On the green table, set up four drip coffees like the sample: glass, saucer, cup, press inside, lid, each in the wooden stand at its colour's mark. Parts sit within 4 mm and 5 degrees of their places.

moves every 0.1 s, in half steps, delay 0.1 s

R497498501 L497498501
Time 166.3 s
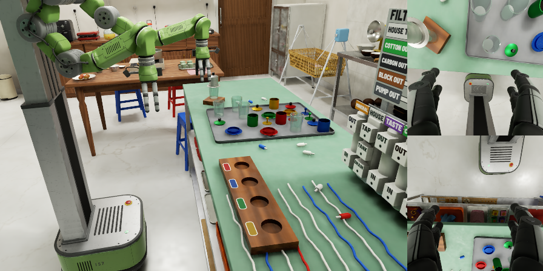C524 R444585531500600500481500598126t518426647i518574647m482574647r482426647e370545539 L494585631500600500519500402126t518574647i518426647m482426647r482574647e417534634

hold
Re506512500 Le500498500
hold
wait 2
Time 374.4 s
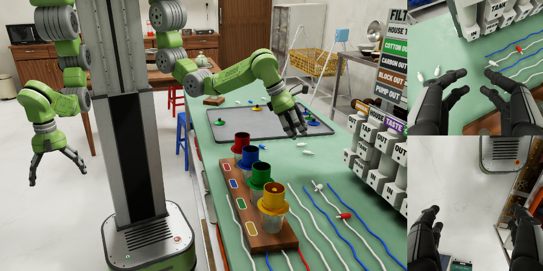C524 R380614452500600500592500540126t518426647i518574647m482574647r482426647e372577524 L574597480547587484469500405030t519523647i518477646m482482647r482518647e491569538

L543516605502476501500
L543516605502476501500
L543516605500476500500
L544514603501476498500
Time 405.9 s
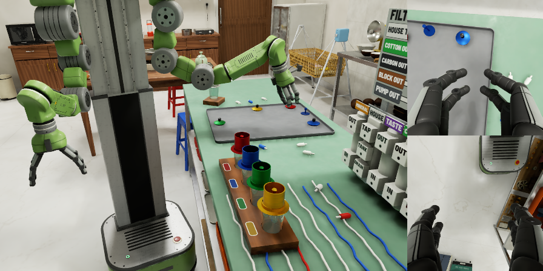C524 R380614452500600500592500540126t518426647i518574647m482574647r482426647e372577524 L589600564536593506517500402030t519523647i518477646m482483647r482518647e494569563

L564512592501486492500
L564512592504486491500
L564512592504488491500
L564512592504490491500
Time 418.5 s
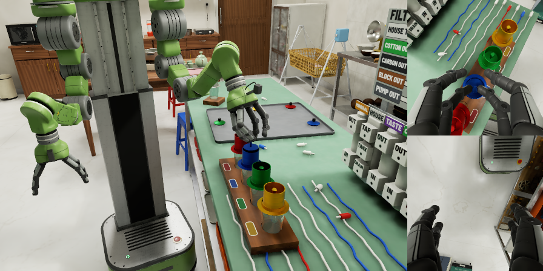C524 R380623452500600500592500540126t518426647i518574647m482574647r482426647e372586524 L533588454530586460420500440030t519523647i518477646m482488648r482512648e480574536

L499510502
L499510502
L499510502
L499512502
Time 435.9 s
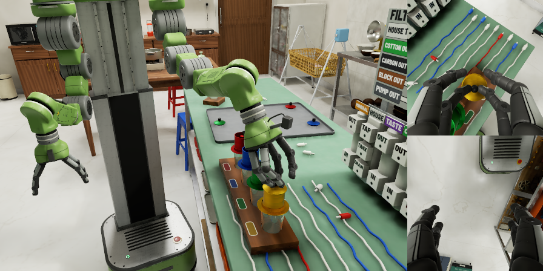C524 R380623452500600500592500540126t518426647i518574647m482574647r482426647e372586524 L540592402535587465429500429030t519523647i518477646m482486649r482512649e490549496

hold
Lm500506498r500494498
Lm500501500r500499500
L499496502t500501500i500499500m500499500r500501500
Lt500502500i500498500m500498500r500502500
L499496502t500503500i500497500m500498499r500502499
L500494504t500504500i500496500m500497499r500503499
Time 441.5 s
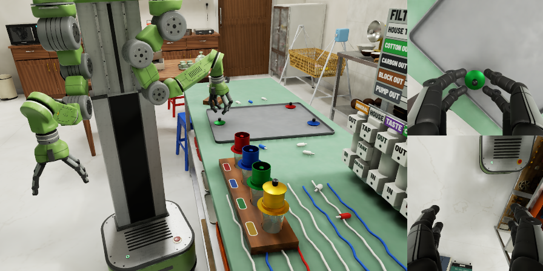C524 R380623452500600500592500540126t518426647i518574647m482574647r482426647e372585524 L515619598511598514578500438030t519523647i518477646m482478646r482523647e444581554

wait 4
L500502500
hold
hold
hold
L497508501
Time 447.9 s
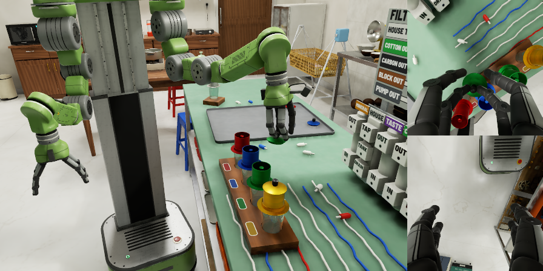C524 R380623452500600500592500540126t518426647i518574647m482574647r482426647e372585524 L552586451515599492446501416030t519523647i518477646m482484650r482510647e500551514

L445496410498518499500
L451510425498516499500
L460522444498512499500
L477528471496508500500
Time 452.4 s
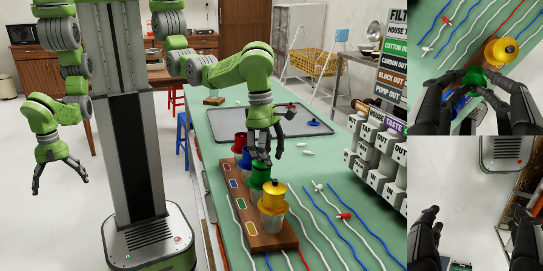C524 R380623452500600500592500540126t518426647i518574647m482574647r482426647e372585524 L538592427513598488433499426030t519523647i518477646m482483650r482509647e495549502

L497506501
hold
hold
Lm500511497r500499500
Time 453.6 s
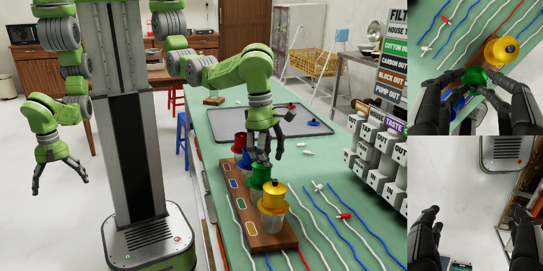C524 R380623452500600500592500540126t518426647i518574647m482574647r482426647e372585524 L537593427513598488433500426037t519526647i518474647m482481650r482512647e495549502

L516448530500494500500t500496500i500503500m500495498r500510500
L529462555501490498500i500504500m500497498
L543486579499484497500m500499499r500504500
L551506595499482497500t500499500
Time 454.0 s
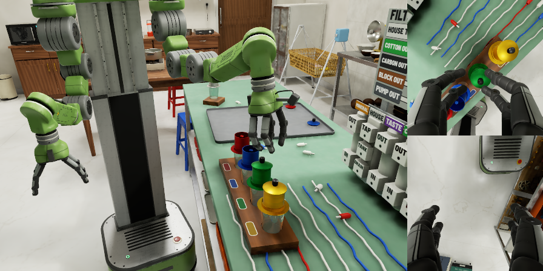C524 R380623452500600500592500540126t518426647i518574647m482574647r482426647e372585524 L541583433514598488436500423033t519524647i518475647m482476648r482522647e496546505

L555516601499480497500
L557524602501478498500
L557524602501478498500m500501499
L555524601501478498500
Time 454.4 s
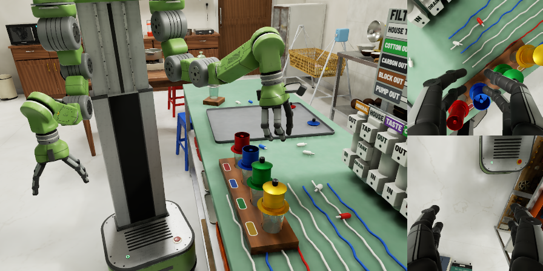C524 R380623452500600500592500540126t518426647i518574647m482574647r482426647e372585524 L552586453517598488447499415030t519523647i518477647m482476647r482523647e498554517

L553524600501476498500
L553524600501476498500
L555522601500476496500
L556524599500476496500
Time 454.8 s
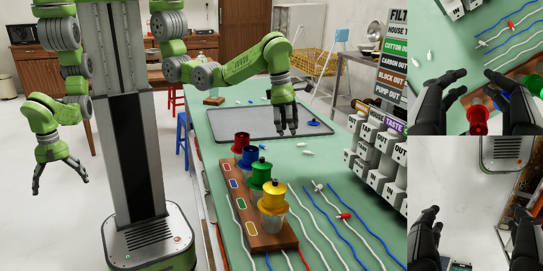C524 R380623452500600500592500540126t518426647i518574647m482574647r482426647e372585524 L564591474520597491462499408030t519523647i518477647m482477646r482523647e500560528

L554522599502476496500
L554522599502476496500
L554522599500476496500
L554524599499474497500
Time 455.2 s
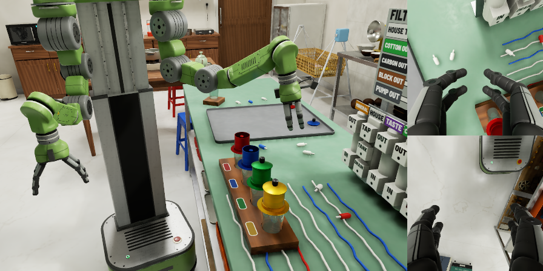C524 R380623452500600500592500540126t518426647i518574647m482574647r482426647e372585524 L576596494524597494478500402030t519523647i518477647m482477646r482523647e502565538

L554522599502476496500
L552522600502476496500
L552520600502476496500
L554520599500476496500
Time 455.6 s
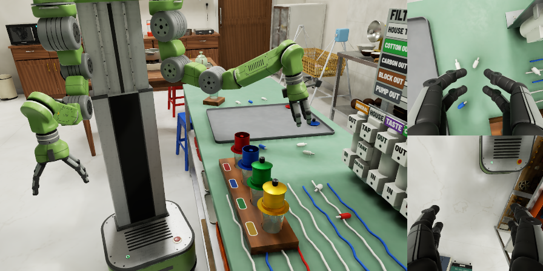C524 R380623452500600500592500540126t518426647i518574647m482574647r482426647e372585524 L587601512526597498493500400030t519523647i518477647m482477646r482523647e505568545

L554520599500476494500
L554522599502478494500
L552522598502478496500
L552520598502478496500
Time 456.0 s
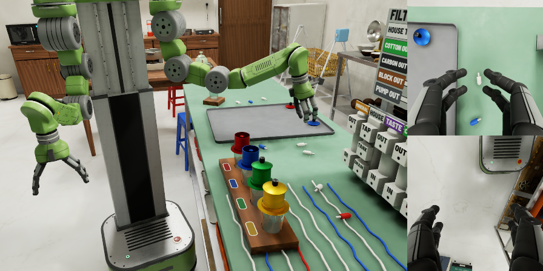C524 R380623452500600500592500540126t518426647i518574647m482574647r482426647e372585524 L600606535529596503513500401030t519523647i518477647m482477646r482523647e511569552

L554520599502478494500
L552522598502480494500
L552522598502482496500
L552520598502482496500
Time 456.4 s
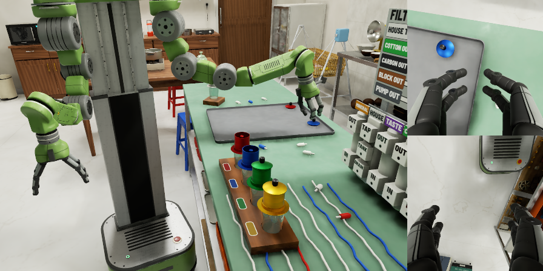C524 R380623452500600500592500540126t518426647i518574647m482574647r482426647e372585524 L612611556529595509528500404030t519523647i518477647m482477646r482523647e518568558

L553518596500482494500
L549520590500484494500
L541518578502488494500
L529512555502492496500
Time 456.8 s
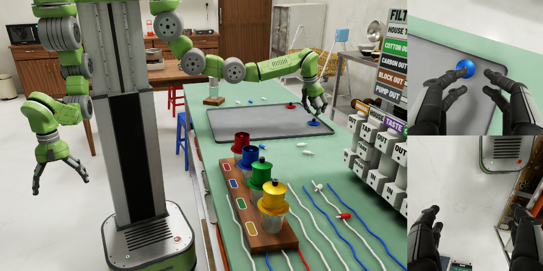C524 R380623452500600500592500540126t518426647i518574647m482574647r482426647e372585524 L623616576530595513540500408030t519523647i518477647m482477646r482523647e527563566

L518508534502494496500
hold
hold
L498496499
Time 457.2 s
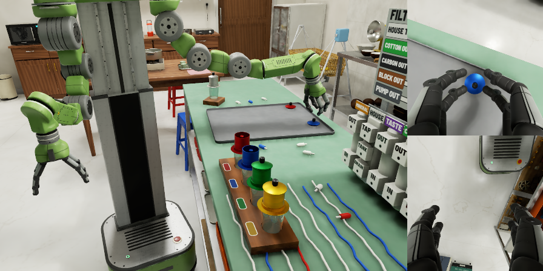C524 R380623452500600500592500540126t518426647i518574647m482574647r482426647e372585524 L628619585530594515544500410030t519523647i518477647m482477646r482523647e532560569

hold
hold
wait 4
L496496498
hold
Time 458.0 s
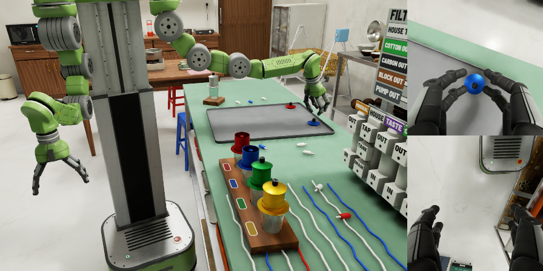C524 R380623452500600500592500540126t518426647i518574647m482574647r482426647e372585524 L628619584531594515544500410030t519523647i518477647m482477646r482523647e531560569

L496498498
L496498500
hold
L497500501
L497508501
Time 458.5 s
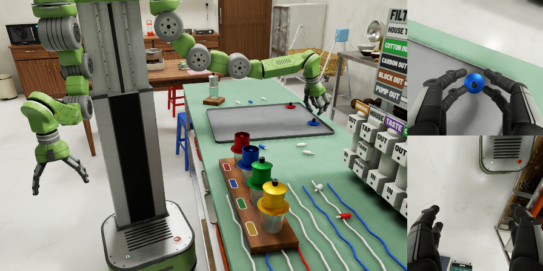C524 R380623452500600500592500540126t518426647i518574647m482574647r482426647e372585524 L628618584531594515544500410030t519523647i518477647m482477646r482523647e531560569

L495516502
L495526502
L497532503
L497530501
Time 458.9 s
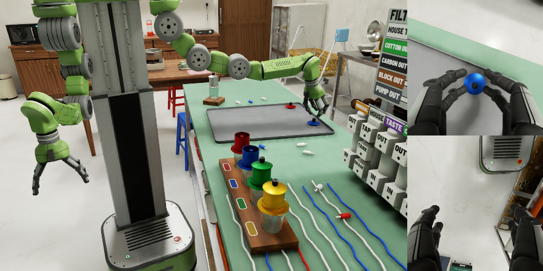C524 R380623452500600500592500540126t518426647i518574647m482574647r482426647e372585524 L627621584531594515544500410030t519523647i518477647m482477646r482523647e531561569

L497522501
L497510501
L497502501
hold
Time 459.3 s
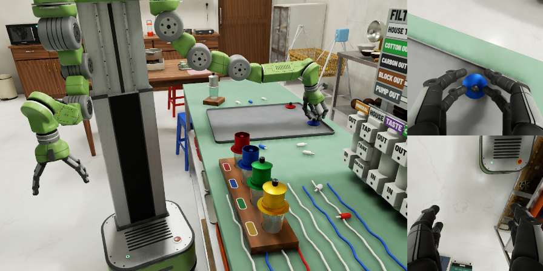C524 R380623452500600500592500540126t518426647i518574647m482574647r482426647e372585524 L627627584531594515544500410030t519523647i518477647m482477646r482523647e531562569

hold
Lm500510500r500492500
Lm500508502r500491501
Lm500509501r500490501
Lm500509500r500490499
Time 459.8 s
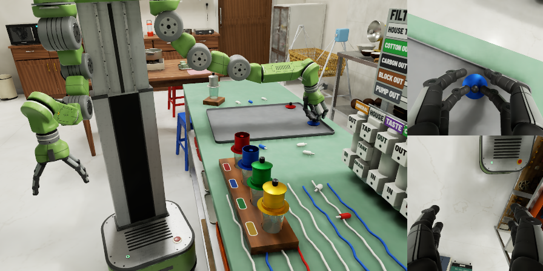C524 R380623452500600500592500540126t518426647i518574647m482574647r482426647e372585524 L627627584531594515544500410030t519523647i518477647m482484648r482517648e531562569

hold
Lm500511498r500490497
Lm500514496r500489497
Lm500513496
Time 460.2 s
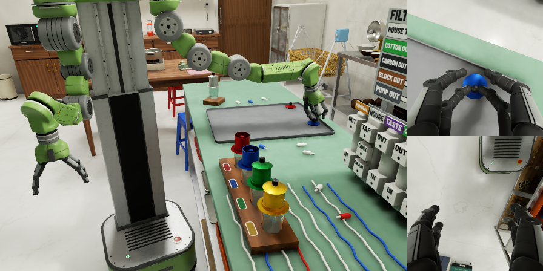C524 R380623452500600500592500540126t518426647i518574647m482574647r482426647e372585524 L627627584531594515544500410030t519523647i518477647m482487648r482514648e531562569

hold
Lr500488496
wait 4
L499500502
hold
hold
hold
L496486500
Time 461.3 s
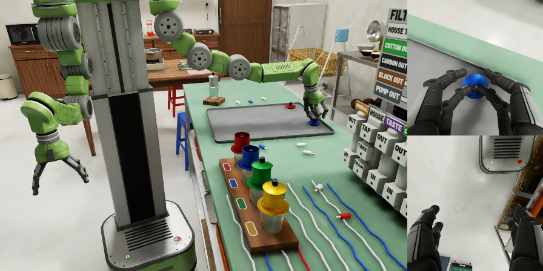C524 R380623452500600500592500540126t518426647i518574647m482574647r482426647e372585524 L628627584531594515544500410030t519523647i518477647m482488649r482514649e531562569

L494470498
L491448490500502500500
L483436478500504500500
L465444455500508500500
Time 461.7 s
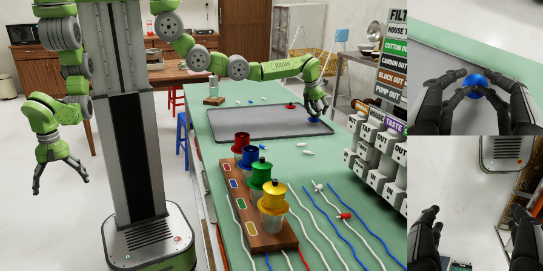C524 R380623452500600500592500540126t518426647i518574647m482574647r482426647e372585524 L627622583531594515544500410030t519523647i518477647m482488649r482514649e530562569

L448458433500512500500
L437468417499514502500
L435470412499516502500
L434472409499518502500
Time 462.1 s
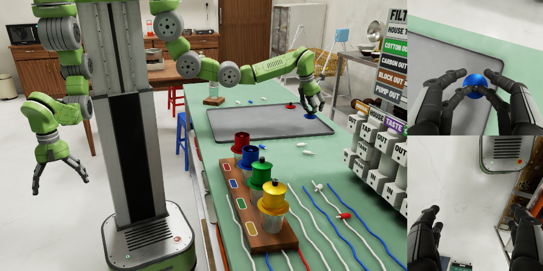C524 R380623452500600500592500540126t518426647i518574647m482574647r482426647e372585524 L616612568533594512536500407030t519523647i518477647m482488649r482514649e521567564

L433474411499518502500
L433474411499518502500
L434472409499520502500
L432472409499520502500
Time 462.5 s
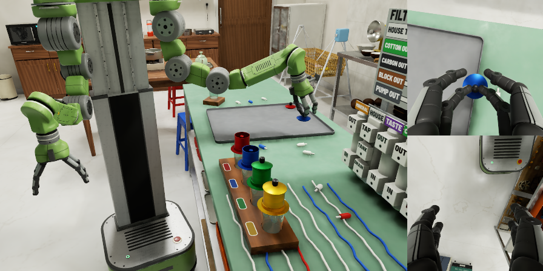C524 R380623452500600500592500540126t518426647i518574647m482574647r482426647e372585524 L603607550534594508523500403030t519523647i518477647m482488649r482514649e510572557

L432472409501522503500
L434474409501522503500
L434472409499524502500
L433474411499524502500
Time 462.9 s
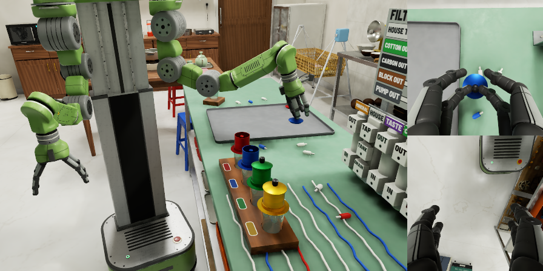C524 R380623452500600500592500540126t518426647i518574647m482574647r482426647e372585524 L589601531535594503508500400030t519523647i518477647m482488649r482514649e501573552

L434472409499524502500
L434472409500526500500
L432472409500526500500
L433474411499526502500
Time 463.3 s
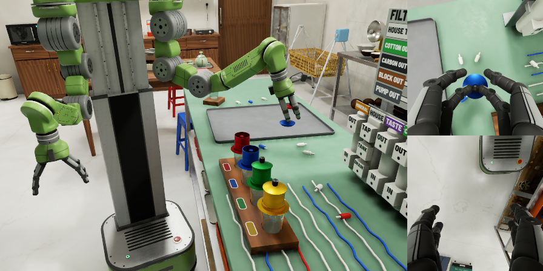C524 R380623452500600500592500540126t518426647i518574647m482574647r482426647e372585524 L575596512535594497490501401030t519523647i518477647m482488649r482514649e494572548

L434474409499526502500
L433474411499526502500
L433472411497528501500
L435472412497528501500
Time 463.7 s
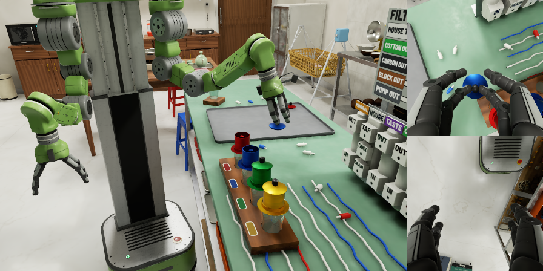C524 R380623452500600500592500540126t518426647i518574647m482574647r482426647e372585524 L562591493533594491472501404030t519523647i518477647m482488649r482514649e490570543

L436474410499526502500
L435474412499526502500
L435476412500526500500
L435482412498526499500
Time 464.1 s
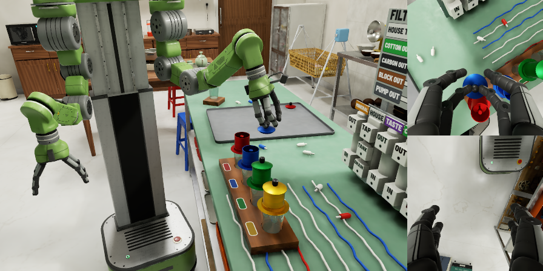C524 R380623452500600500592500540126t518426647i518574647m482574647r482426647e372585524 L548586474530594485454501411030t519523647i518477647m482488649r482514649e487566536

L436490415497524501500
L447506430497520501500
L461520449497514501500
L477528471498508499500
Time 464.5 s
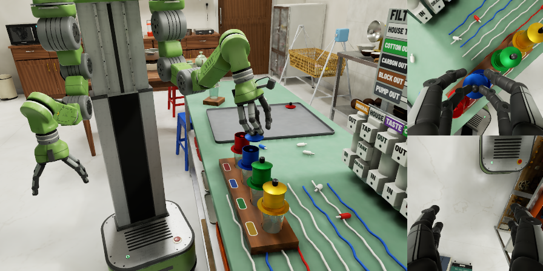C524 R380623452500600500592500540126t518426647i518574647m482574647r482426647e372585524 L536585457528594480441501420030t519523647i518477647m482488649r482514649e485564528

L490526487500504500500
L494516498
hold
hold
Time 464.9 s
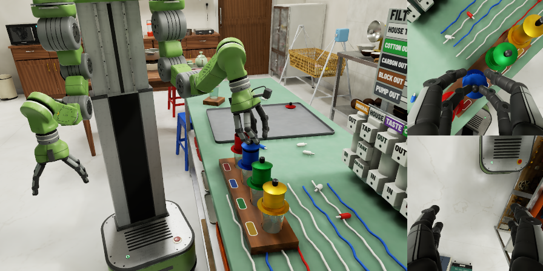C524 R380623452500600500592500540126t518426647i518574647m482574647r482426647e372585524 L534590454527594480438501421030t519523647i518477647m482488649r482514649e484567527

hold
L501500503
hold
hold
hold
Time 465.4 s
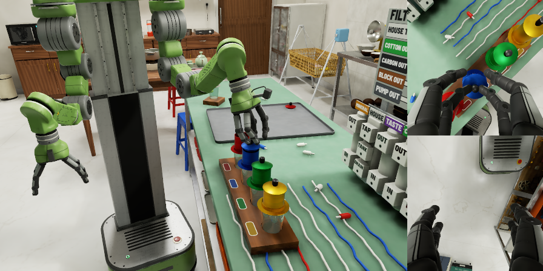C524 R380623452500600500592500540126t518426647i518574647m482574647r482426647e372585524 L534590454527594479438500421030t519523647i518477647m482488649r482514649e484567527

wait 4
L500500504
L500502504
L500506504
L498508504
L499510502
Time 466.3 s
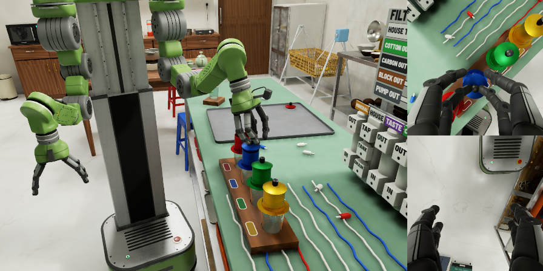C524 R380623452500600500592500540126t518426647i518574647m482574647r482426647e372585524 L534591455527594479438500421030t519523647i518477647m482488649r482514649e484567527

L500510500
L500506500
L499502502
hold
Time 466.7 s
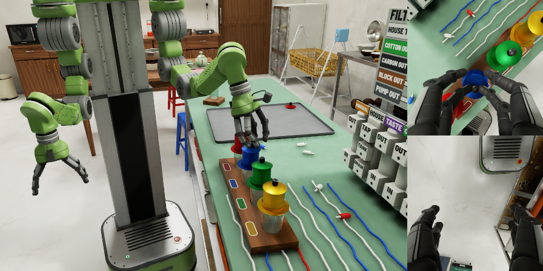C524 R380623452500600500592500540126t518426647i518574647m482574647r482426647e372585524 L534593454527594479438500421030t519523647i518477647m482488649r482514649e483568528

hold
Lm500506498r500494498
L499498502m500501500r500499500
L499496502t500501500i500499500m500499500r500501500
Lt500502500i500498500m500498500r500502500
L499496502t500503500i500497500m500498499r500502499
L499494502t500504500i500496500m500497499r500503499
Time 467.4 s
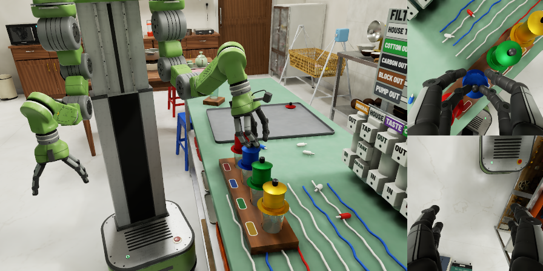C524 R380623452500600500592500540126t518426647i518574647m482574647r482426647e372585524 L534593454527594479438500421032t519524647i518476647m482486649r482516649e483568528

L499486502t500502500m500497500r500503500
L500476504t500499500i500499500m500494499r500506499
L505458515498498499500t500497500i500502500m500492499r500507499
L510448528498494499500t500496500i500504500r500505499
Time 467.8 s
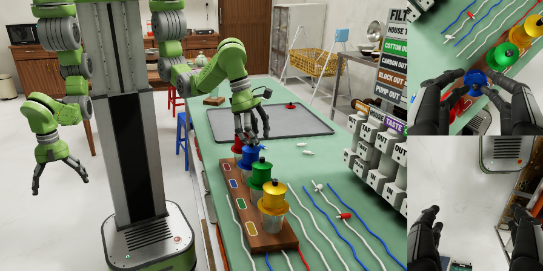C524 R380623452500600500592500540126t518426647i518574647m482574647r482426647e372585524 L534589455527594479438500421037t519526647i518473647m482482648r482520648e484567527

L519460553498490499500m500496499r500502499
L531482576500484500500m500499499
L537502593501480498500
L541512599499478497500
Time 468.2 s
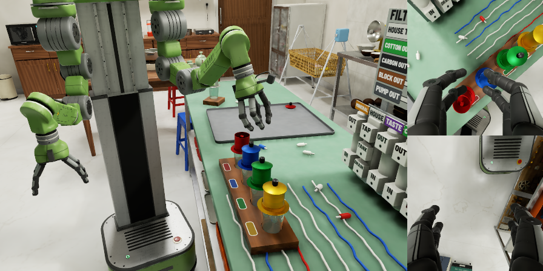C524 R380623452500600500592500540126t518426647i518574647m482574647r482426647e372585524 L539582467529593480446499416030t519523647i518477647m482477647r482523647e484565532

L542518602499476497500
L542520602501474498500
L542520602501472498500
L542520602502472496500
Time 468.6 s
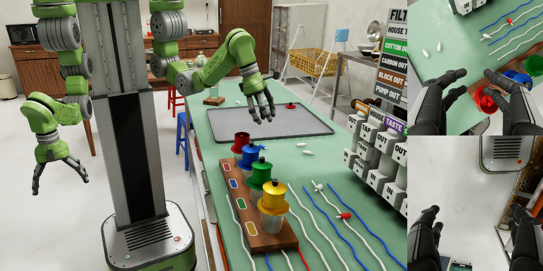C524 R380623452500600500592500540126t518426647i518574647m482574647r482426647e372585524 L548586488534593485461499408030t519523647i518477647m482477647r482523647e482569543

L541520604502472496500
L539520603501470498500
L540520601501470498500
L540520601502470496500
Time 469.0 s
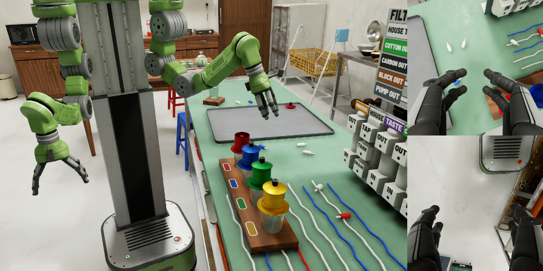C524 R380623452500600500592500540126t518426647i518574647m482574647r482426647e372585524 L557590509538592491480499402030t519523647i518477647m482477647r482523647e480573551

L542520602502470496500
L540520601502470496500
L542518602502470496500
L540520601502472496500
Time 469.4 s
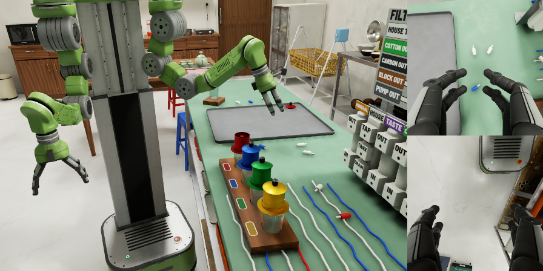C524 R380623452500600500592500540126t518426647i518574647m482574647r482426647e372585524 L566595530541591500501499400030t519523647i518477647m482477647r482523647e480577556

L541518599502472496500
L541518599502472496500
L542518602502472496500
L540520601503472497500
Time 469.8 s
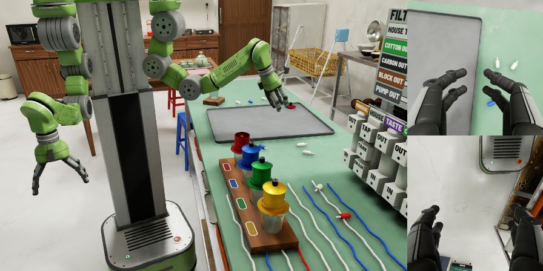C524 R380623452500600500592500540126t518426647i518574647m482574647r482426647e372585524 L575599551541591508521499402030t519523647i518477647m482477647r482523647e482579559

L540518601503474497500
L541518599502476496500
L542518602502476496500
L540518601503476497500
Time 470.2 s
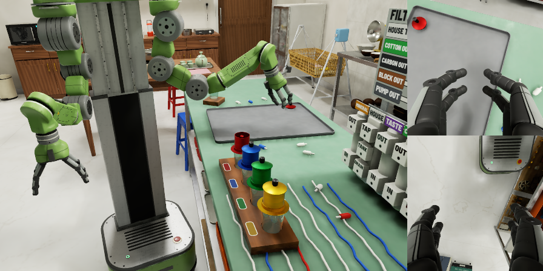C524 R380623452500600500592500540126t518426647i518574647m482574647r482426647e372585524 L583602570540590516537500407030t519523647i518477647m482477647r482523647e488580563

L541518599503478497500
L541518599502480496500
L541518599502480494500
L540518601504482495500
